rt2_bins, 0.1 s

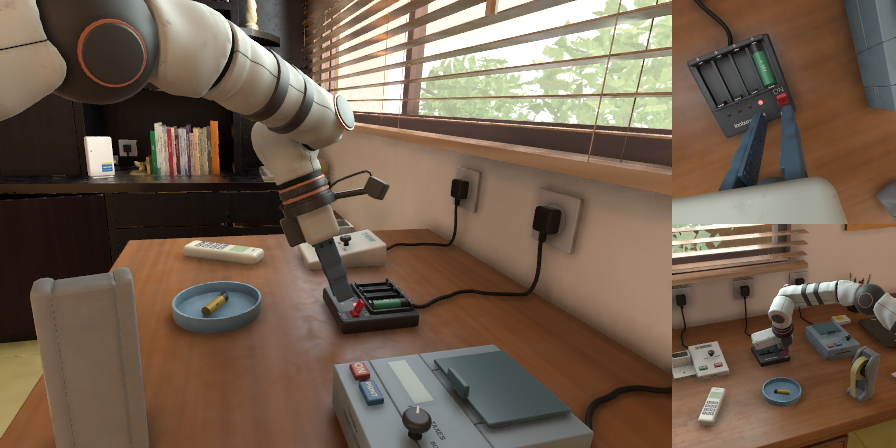R 480 -495 54, -9 -40 -91, -94 -27 21, 24. Camera -19 -530 283, 96 9 -27, 10 -99 4

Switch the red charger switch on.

0 128 128 128 128 128 128 190
